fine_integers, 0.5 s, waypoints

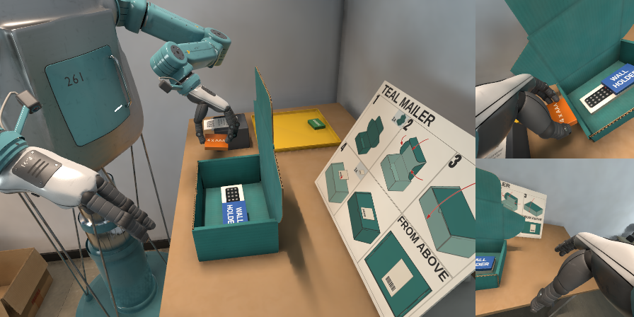R 431 -314 233, 14 35 -92, 98 -17 8, 96, tips 15 -12 123, 21 106 124, 4 106 125. L 389 95 137, 1 -21 -98, -91 -41 7, 52, tips 15 -13 124, 21 -76 125, 3 -82 126. Base. Camera 730 -556 512, -34 78 -52, 93 35 -9
43081,-31385,23256,-22179,-18918,-5086,9600,1507,-1207,12306,2118,10570,12422,410,10639,12530,38917,9538,13720,25005,-15997,1854,5164,1515,-1280,12420,2143,-7646,12502,332,-8241,12554,0,0,0

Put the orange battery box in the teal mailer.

43086,-31374,23288,-22186,-19002,-5091,9600,1500,-1198,12309,2123,10560,12426,403,10630,12534,44758,1686,12396,24987,-15859,4435,3689,1540,-2892,12216,2124,-6976,12418,379,-7183,12348,-24,-20,2
